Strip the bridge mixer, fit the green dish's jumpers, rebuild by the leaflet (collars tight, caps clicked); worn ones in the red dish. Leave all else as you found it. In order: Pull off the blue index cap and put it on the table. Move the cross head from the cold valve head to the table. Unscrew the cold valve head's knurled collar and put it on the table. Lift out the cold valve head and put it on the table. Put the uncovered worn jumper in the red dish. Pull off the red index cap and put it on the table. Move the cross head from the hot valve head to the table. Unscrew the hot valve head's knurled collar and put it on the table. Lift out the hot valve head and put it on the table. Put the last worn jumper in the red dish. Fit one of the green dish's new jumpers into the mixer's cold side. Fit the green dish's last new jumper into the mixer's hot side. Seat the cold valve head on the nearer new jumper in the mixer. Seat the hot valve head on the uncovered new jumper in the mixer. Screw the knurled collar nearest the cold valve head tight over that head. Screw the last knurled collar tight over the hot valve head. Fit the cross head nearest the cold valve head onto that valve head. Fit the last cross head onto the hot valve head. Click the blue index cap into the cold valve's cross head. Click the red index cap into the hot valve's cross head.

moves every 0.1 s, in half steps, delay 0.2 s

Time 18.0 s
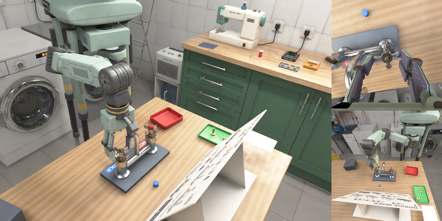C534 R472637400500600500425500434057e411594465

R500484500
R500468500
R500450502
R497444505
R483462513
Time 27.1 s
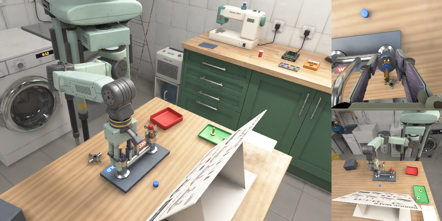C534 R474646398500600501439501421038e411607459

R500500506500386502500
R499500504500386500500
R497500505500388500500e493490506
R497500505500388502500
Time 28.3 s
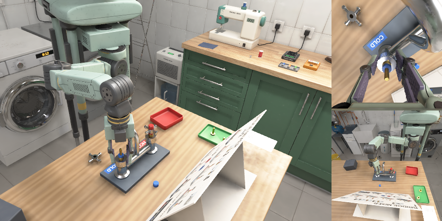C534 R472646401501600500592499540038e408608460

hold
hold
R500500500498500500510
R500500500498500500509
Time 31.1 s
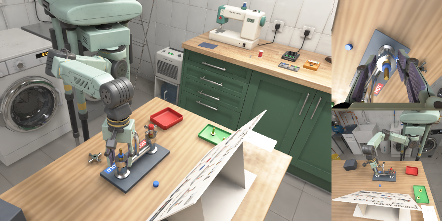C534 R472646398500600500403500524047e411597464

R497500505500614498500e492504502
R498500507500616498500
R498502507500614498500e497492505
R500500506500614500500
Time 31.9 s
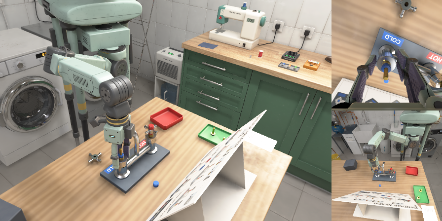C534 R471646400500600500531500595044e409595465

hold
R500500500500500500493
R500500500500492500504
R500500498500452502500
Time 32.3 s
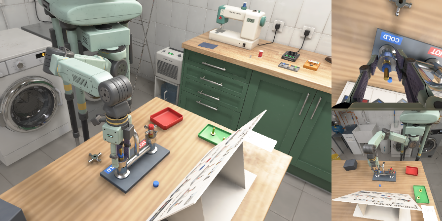C534 R471646400500600500536500593039e409595465

R499500494500408502500e499524488
R500500494500390502500
R500500494500388500500
R502500493500386500500
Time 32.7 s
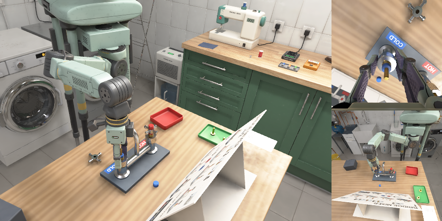C534 R471646399500600500491500600039e409598464

R503500495500388502500
R505500497500384502500
R505500497500384502500
R506500499500384502500
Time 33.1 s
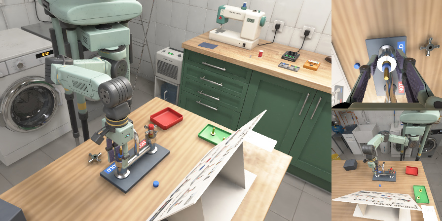C534 R472646398501600500419501559039e409602462

R506500499500384502500
R506500500500386502500
R505500503500388502500
R505500503500384502500
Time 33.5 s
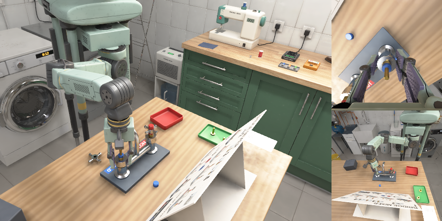C534 R473646398501600500403501477039e411606460

R503500503500386502500e502502500
R503500505499386502500e499492502
R501500506498386500500
R500500506500386500500
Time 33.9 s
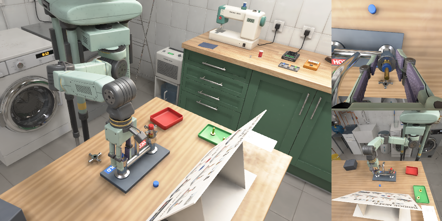C534 R474646398500600501454501411039e411607459

R500500506500386502500
R497500505500386502500e497490505
R497500505500386502500
R495500503500384502500
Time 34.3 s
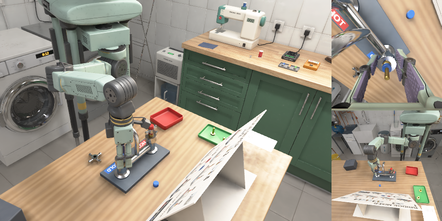C534 R474646400500600500537500407039e410608459

R495500503502384501500
R494500501502386501500e497488505
R494500500500386502500
R494500500500384502500
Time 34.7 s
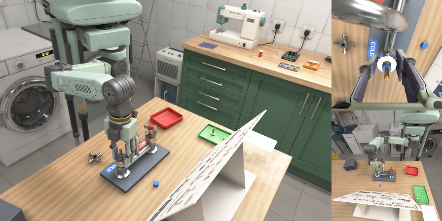C534 R473646401500600500595500468039e409608460

R493500498500394502500
R498500499499432502500
R500500500499476502500
R500500500
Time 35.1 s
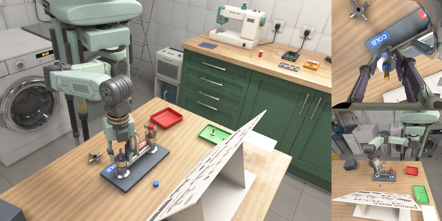C534 R472646401501600500589499545039e408608460

hold
R500500500500500500510
R500500500500500500507
hold
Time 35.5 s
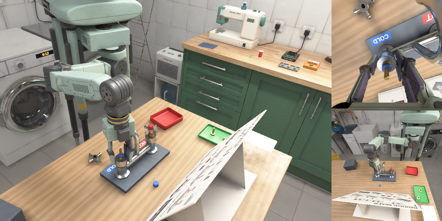C534 R472646401500600500587500549039e408609460

hold
R500500500500508502500
R502500501500548500500
R506500500500590500500
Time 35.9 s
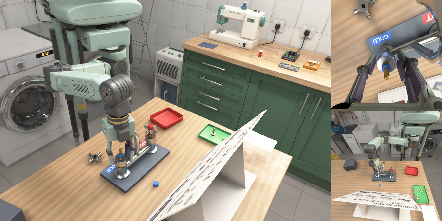C534 R472646401500600500588500548046e408609460

R506500500500610500500e505478505
R506500500498616499500
R504500499498614499500
R505498497500616498500
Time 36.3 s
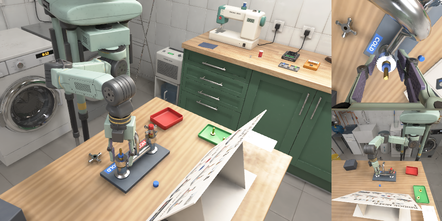C534 R473646401499600500599501485046e409606461

R505500495500616498500
R505500495500614498500
R500500494500616498500
R500500494500614498500
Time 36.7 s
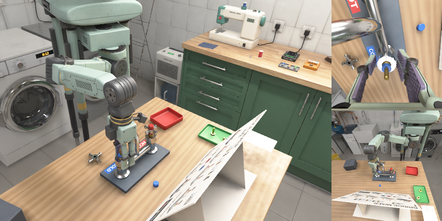C534 R474646400500600500552500415046e410602462

R499500494500614498500
R499498494500614498500
R497498495500616500500
R497500495500616500500e504494501
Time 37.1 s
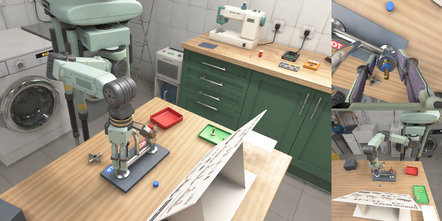C534 R474646399500600500470500405046e411599462

R497500495500614498500
R495500497500614498500e497494505
R494500500498614500500e494504501
R494500501498616500500
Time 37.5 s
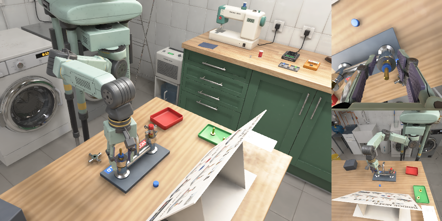C534 R473646397500600501408501460046e412597463

R494500501500612498500e492502502
R492500502500614498500e490508501
R495502503500616498500e493498504
R497500503500616500500e494502501
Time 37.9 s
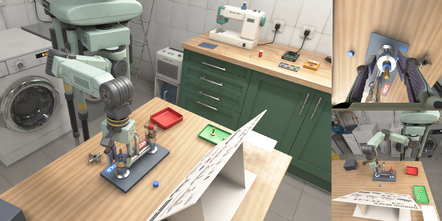C534 R472646398500600500410500543046e411596464

R497498505500614500500
R498500507500614498500e496490507
R500500506500612498500
R500500506500604500488e500488506
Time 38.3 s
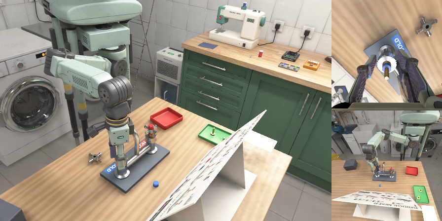C534 R471646399500600500475500597046e410596464

R501500504500568500500
R500500502500524500500
R500500500
hold
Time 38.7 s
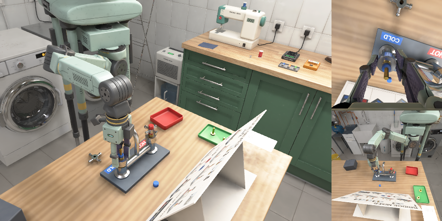C534 R471646400500600500535500594039e409594466

R500500500500500500494
R500500500500492500500
R500500498500452500500
R499500494500408500500
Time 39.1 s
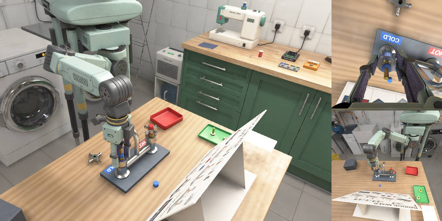C534 R471646400500600500535500594039e409594466

R500500494500388500500
R502500493500388502500
R505500495500386502500
R505500497500384500500
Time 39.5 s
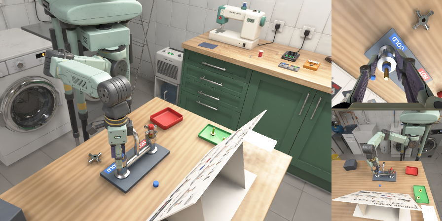C534 R471646399500600500470500596038e409597464

R505500497500386500500
R506500499500386502500
R506500500500386502500e505524488
R506500500502384501500
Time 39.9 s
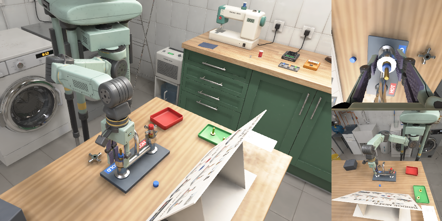C534 R472646397500600500408500540038e410601462

R505500503502384501500
R505500503500386502500
R503500505500386502500
R503500505500386502500
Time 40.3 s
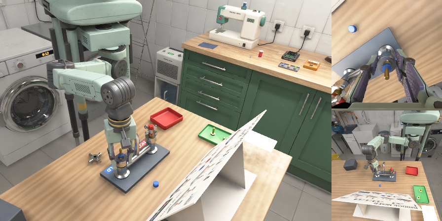C534 R474646398500600500410500456038e411606460

R501500506500384502500
R500500506500386502500e497490505
R500500506500384502500
R498500507500386502500
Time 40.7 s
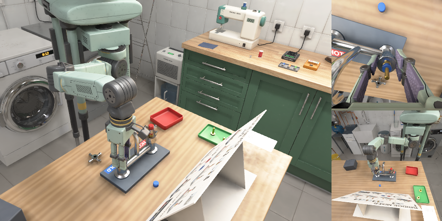C534 R474646399500600500474500403038e411608459

R497500505500388502500
R495500503500386502500e495494503
R495500503500386502500e492486508
R494500501500386502500
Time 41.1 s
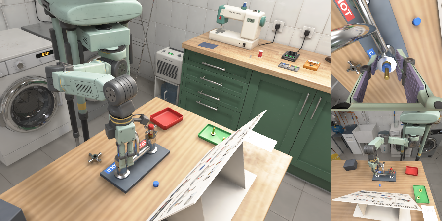C534 R474645400500600500556500417038e410608459

R494500500500384502500
R494500500500386502500e496504501
R493500498500386502500e499486504
R495500497499394504500
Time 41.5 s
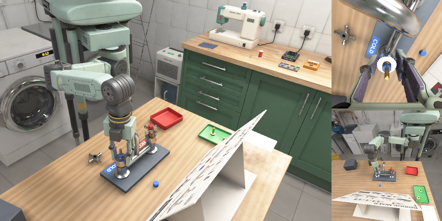C534 R473645401501600500600499500038e408608460

R497500497499434502500
hold
hold
hold
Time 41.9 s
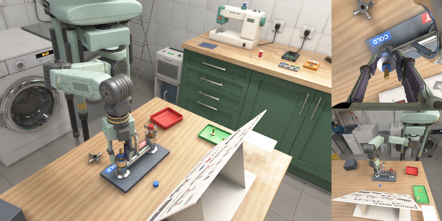C534 R472645401500600500587500549038e408607461

R500500498500500500510
R500500498500500500509
R502500500
hold
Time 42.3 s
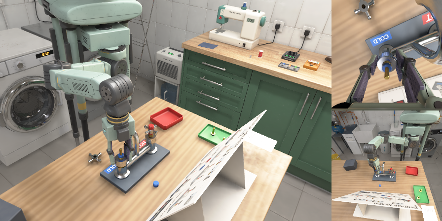C534 R472645400501600500587499549042e408607461

R502500501498524500500
R502500501500568500500
R504500501500596500500
R506500500500608500500
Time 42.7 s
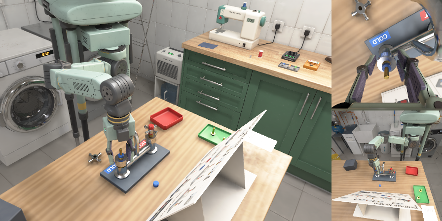C534 R472645401500600499593500537047e408607461

R506500500500606498500
R506500499500608498500
R505500495500606498500
R505498495500606498500
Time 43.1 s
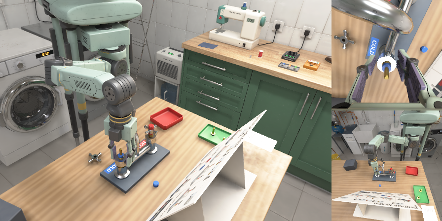C534 R473645401500600500591500459047e409604461

R503500495500606500500
R501500496500608500500e510476506
R500500494500608498500
R499498494498610499500
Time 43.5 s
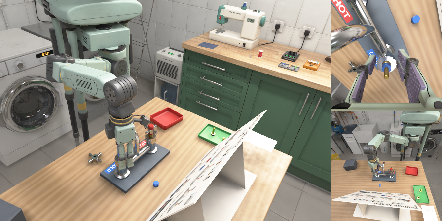C534 R474645400500600501534501406047e411601462

R499500494498608499500
R499500494500606498500e501502498
R497500495500606498500
R495500497500608498500
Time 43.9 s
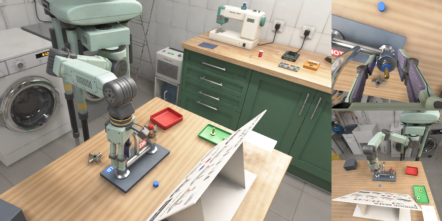C534 R474645398500600500455500411047e412596463

R495500497500608500500e498506500
R496500499500606500500
R496502499500584500487
R498498499500538500500
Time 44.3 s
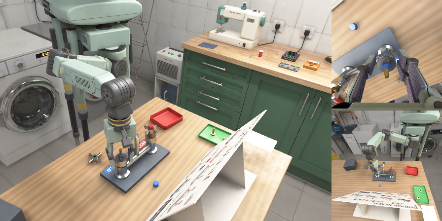C534 R473645398500600500404500471047e412596463

R500498500500510498500
hold
hold
hold
